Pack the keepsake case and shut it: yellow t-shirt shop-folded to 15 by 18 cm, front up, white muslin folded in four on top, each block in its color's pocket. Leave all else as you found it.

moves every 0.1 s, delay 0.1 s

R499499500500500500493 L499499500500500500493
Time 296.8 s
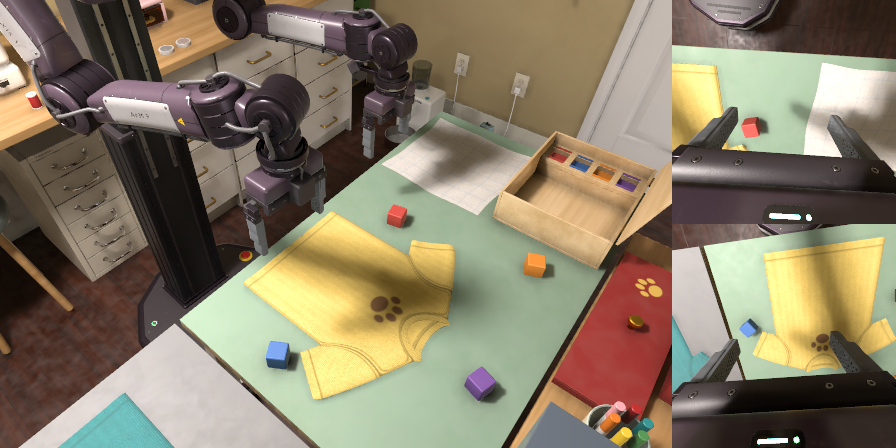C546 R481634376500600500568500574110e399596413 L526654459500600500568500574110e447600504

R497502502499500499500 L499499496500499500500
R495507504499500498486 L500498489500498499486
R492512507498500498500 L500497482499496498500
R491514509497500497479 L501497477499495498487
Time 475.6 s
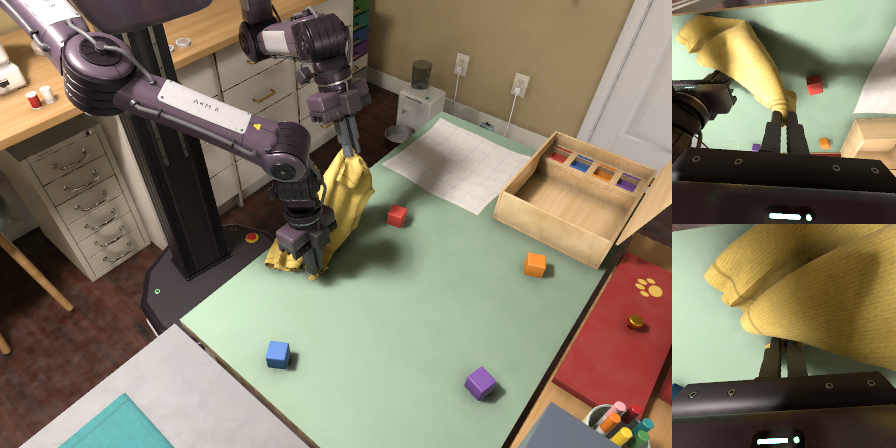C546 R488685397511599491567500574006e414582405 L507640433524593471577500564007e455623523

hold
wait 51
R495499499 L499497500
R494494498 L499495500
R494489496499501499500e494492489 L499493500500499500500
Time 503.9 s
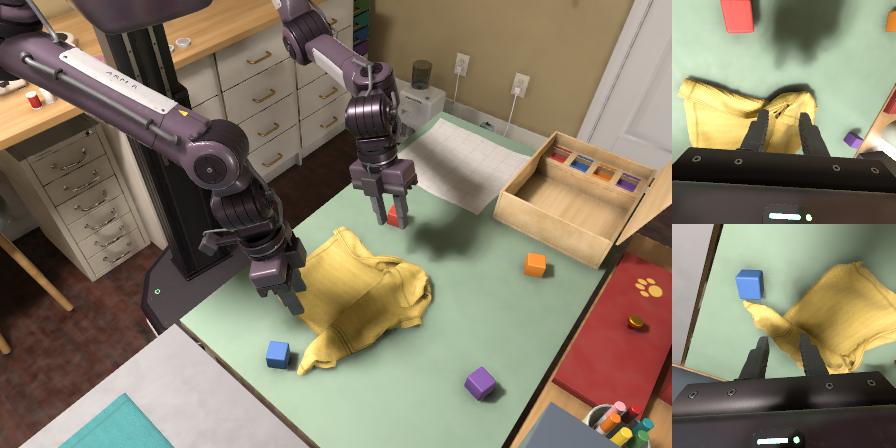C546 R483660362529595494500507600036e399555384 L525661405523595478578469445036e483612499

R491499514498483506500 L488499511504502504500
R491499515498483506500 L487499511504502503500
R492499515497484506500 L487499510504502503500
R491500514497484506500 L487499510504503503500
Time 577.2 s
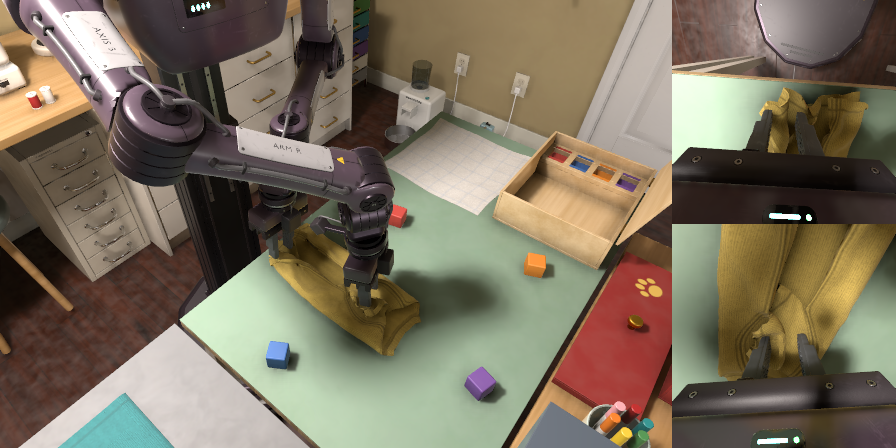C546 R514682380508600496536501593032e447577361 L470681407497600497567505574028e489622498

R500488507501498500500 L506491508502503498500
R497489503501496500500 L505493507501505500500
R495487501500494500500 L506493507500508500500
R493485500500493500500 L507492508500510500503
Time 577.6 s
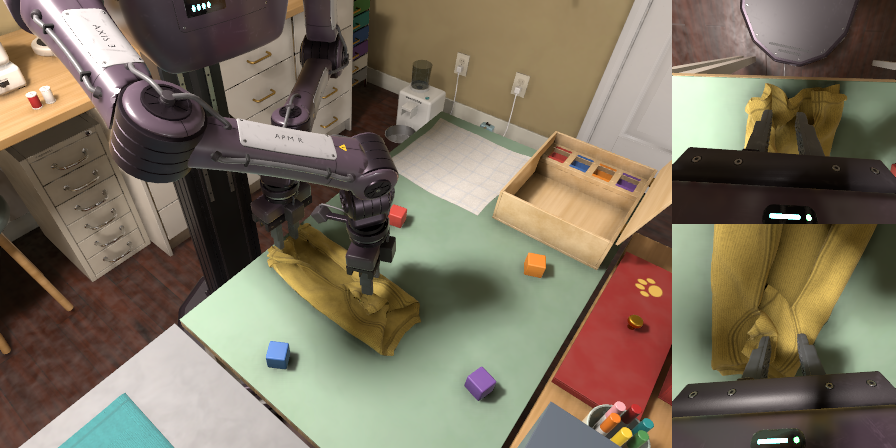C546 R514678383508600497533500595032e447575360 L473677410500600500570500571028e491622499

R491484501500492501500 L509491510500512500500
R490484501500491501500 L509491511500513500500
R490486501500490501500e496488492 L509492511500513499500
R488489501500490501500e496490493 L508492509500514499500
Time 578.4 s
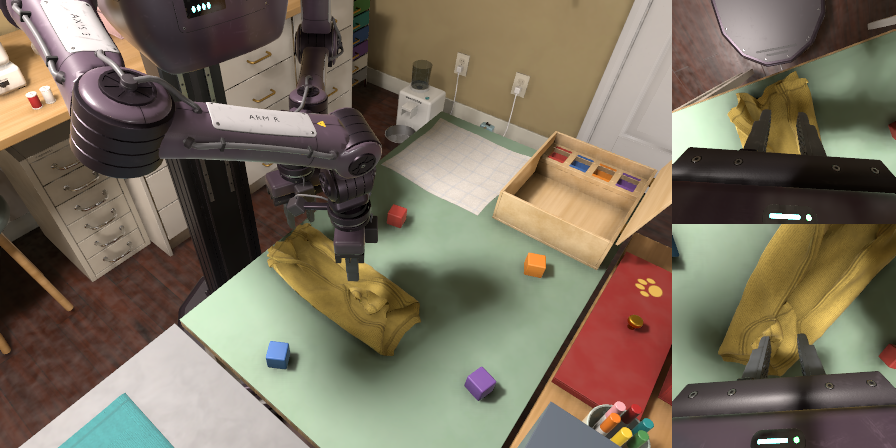C546 R505668384506600499505500600032e442567353 L481671418500600500592500539031e488620507

R472496497500488501500 L501500503500513500500
R469497497500488501500 L501500503499515500500
R469497498500488501500 L502500503499515500500
R470497499500488501500 L502500503499515500500
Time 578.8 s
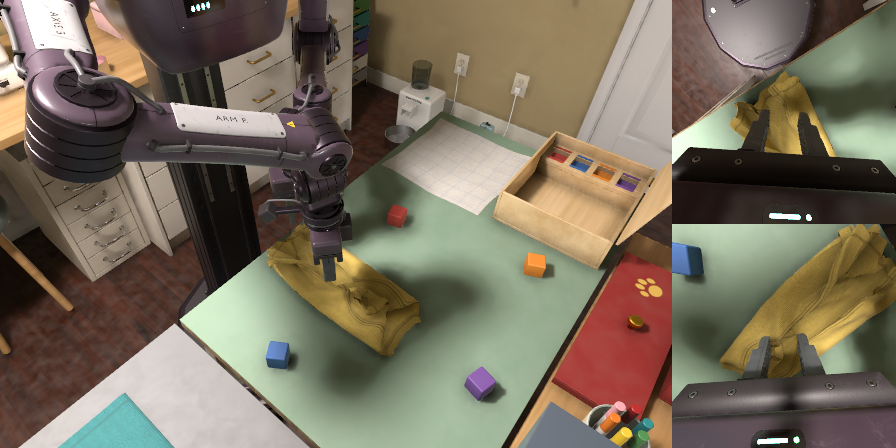C546 R493667382505600500487500599032e433564347 L482671419499600499598501519034e486619509

R471497500500488501500 L501500503499516500500
R473498502500489501503 L501500503498516500500
R477499505500489501500 L501500502498516500500
R482499507500489501500e494495497 L501500502499516500500
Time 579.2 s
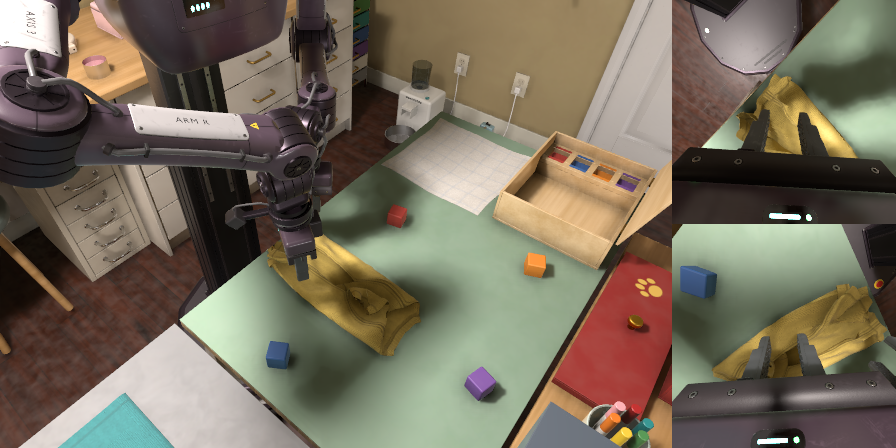C546 R481665382504600501469500595032e425562343 L482671420499600497600501495034e484619510

R486500509500490500500e497495498 L501500503499516500500
R488501511500491500500 L501501503498516501500
R489502513500490499500 L501501502498515501500
R488504515501489499500 L500500502498515500500
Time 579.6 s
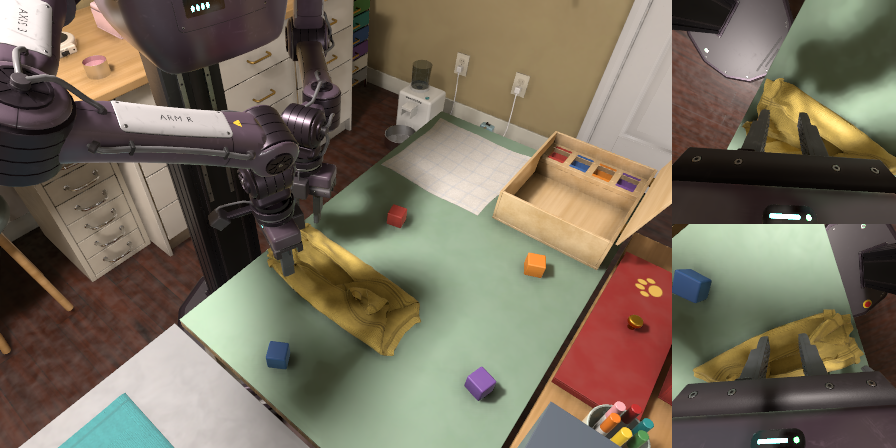C546 R474666386504600502455500589035e423560342 L483672420497600496596501471034e482618511

R489505515501490499500 L500500502498514500500
R490505515501490499500 L501500502499513500500
R491506515501490499500 L500500501499512500500
R492506514501491498500 L500500502498512501500
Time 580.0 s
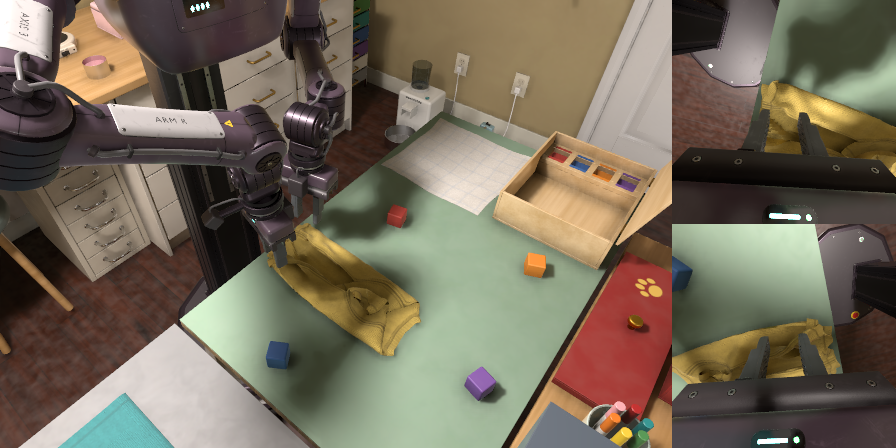C546 R469668392505600504441500581035e422562342 L483672421496600494587501451034e479618511

R492505514501492498500 L500500502498510501500
R492505513501492499500 L499500501499509500500
R494505511501493499500 L500500501499507500500
R496504508501495499500 L500500501499506500503
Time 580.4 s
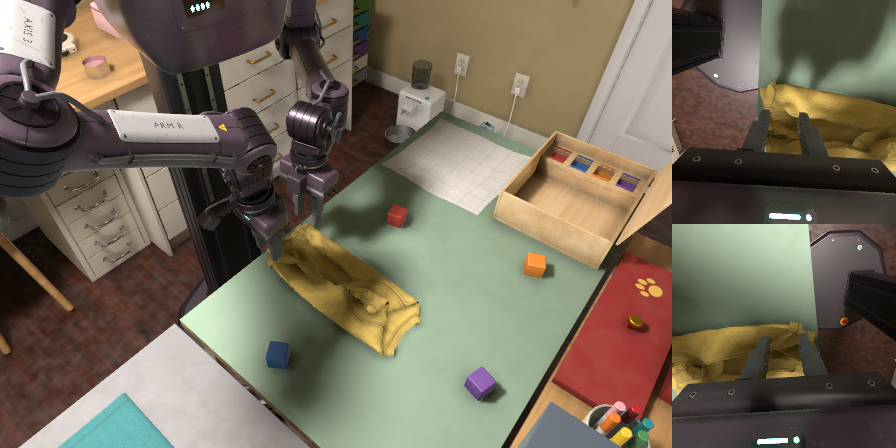C546 R466671398506600506431500572035e422564343 L483672421494600493578500437034e477617511

R497503506501497499500 L500500501500504500500
R497502505501498499500 L500499501500502500500
L500499501500501500500
R499499501500499500500
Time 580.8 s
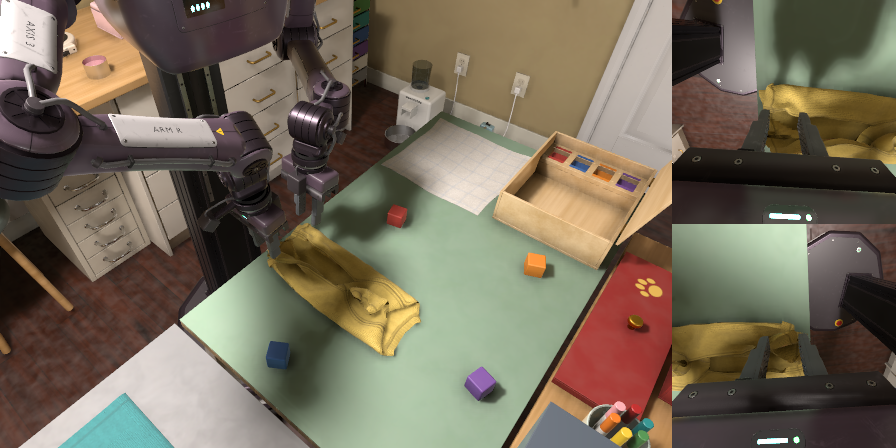C546 R465672400507599508427500568035e421566343 L484672421493599493574500433034e475617511

R500499501 L499500501
hold
hold
hold
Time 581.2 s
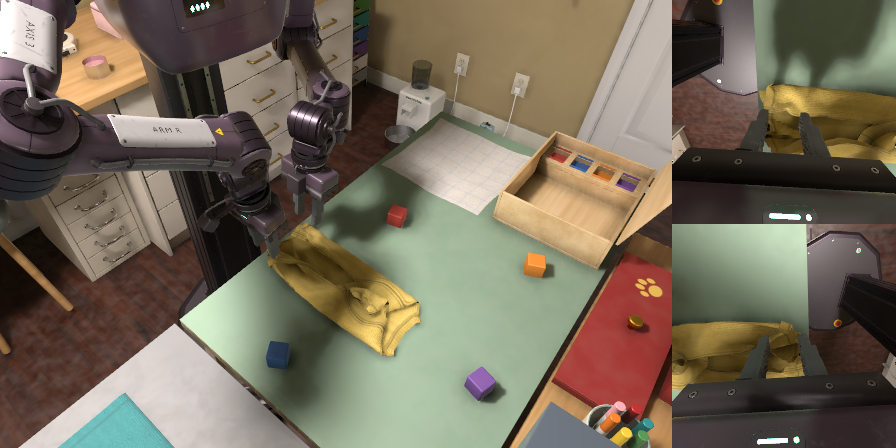C546 R465672400507599508426500568035e421566343 L484672421493599493574500432037e475617511

R506500494499500500500e506495501
R514500487497500500497
R522499481497500501500
R526499478496500501500
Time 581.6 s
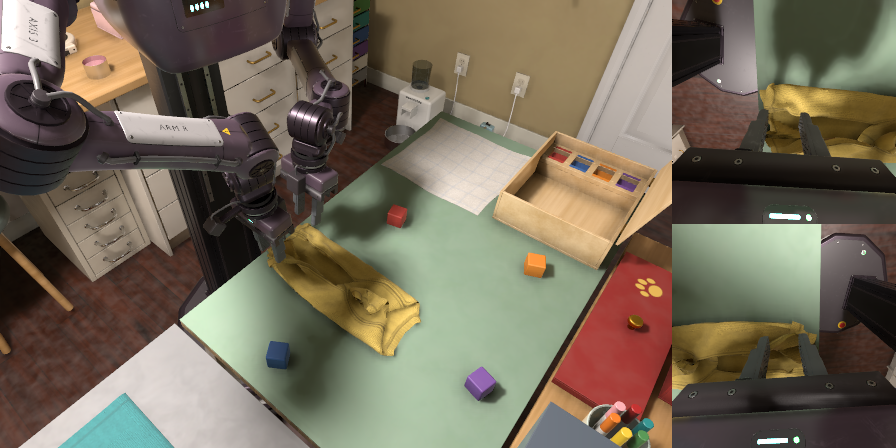C546 R469672397507600506426501568035e423564343 L483672421493599493574500432037e475617511

R528499475496501501500
R529499474496501501495
R529499474496500501500e518494506
R529499475496500501497e519494507
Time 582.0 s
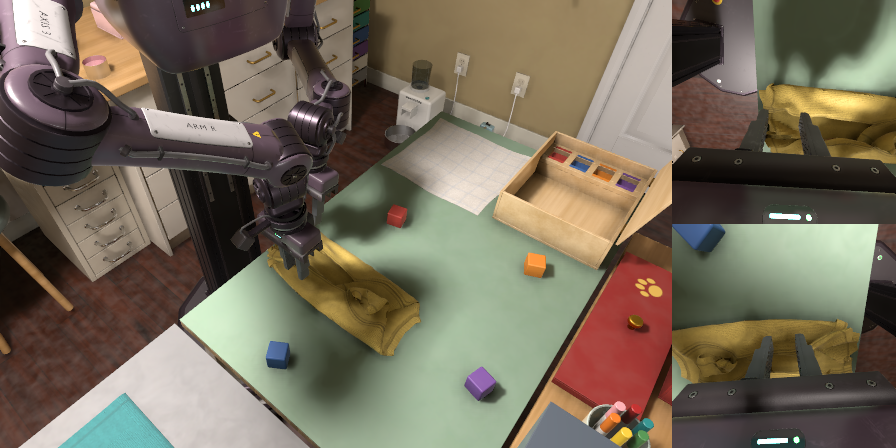C546 R481672385505600500427503568027e429563345 L484672421493599493574500432037e475617511

R526499478e514497506
R522500482498500500500e512499506
R519502485
R517505487
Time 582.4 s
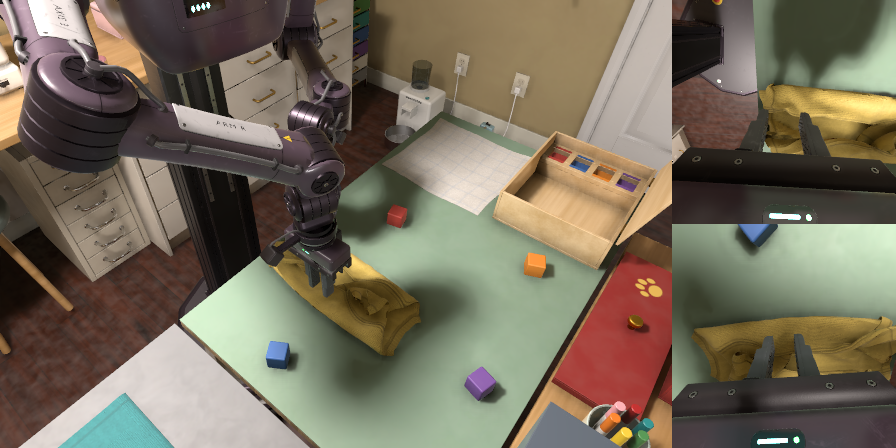C546 R492672376504600496427505568024e436561348 L484672421493599493574500432037e475617511

R516509488
R516513490
R514514492
R513513494
